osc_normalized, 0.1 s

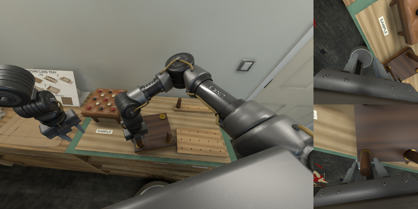R 402 8 153, 0 0 -100, 11 -99 0, 47. L 439 270 284, 0 0 -100, 48 -88 0, 47. Base. Head -16 49. Camera 126 -21 742, 63 -18 -75, -27 -96 0

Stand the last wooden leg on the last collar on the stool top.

[0.003, -0.014, 0.100, 0.000, 0.000, 0.000, 0.15, 0.000, 0.000, 0.000, 0.000, 0.000, 0.000, 0.15, 0.000, 0.000, 0.000, 0.000, 0.000]
